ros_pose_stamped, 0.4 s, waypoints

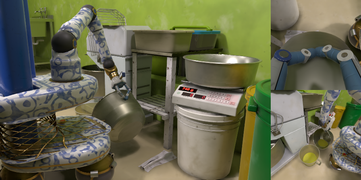R 404 -23 361, -4 -70 -72, -85 40 -35, 0, tips 0 -7 141, 6 2 142, -8 4 147. Camera -414 -1027 769, 64 72 -26, 75 -66 1
pose: {position: {x: 0.4042, y: -0.0227, z: 0.3613}, orientation: {x: 0.443, y: -0.813, z: 0.321, w: 0.198}}
gripper: {position: 0.0000}
thumb: {thumb_x: 0.0000, thumb_y: -0.0066, thumb_z: 0.1408}
index: {index_x: 0.0063, index_y: 0.0015, index_z: 0.1422}
middle: {middle_x: -0.0085, middle_y: 0.0035, middle_z: 0.1474}

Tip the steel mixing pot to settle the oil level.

pose: {position: {x: 0.4058, y: -0.0282, z: 0.3145}, orientation: {x: 0.449, y: -0.827, z: 0.288, w: 0.177}}
gripper: {position: 0.0113}
thumb: {thumb_x: 0.0000, thumb_y: 0.0030, thumb_z: 0.1345}
index: {index_x: -0.0124, index_y: -0.0075, index_z: 0.1281}
middle: {middle_x: 0.0202, middle_y: -0.0115, middle_z: 0.1233}
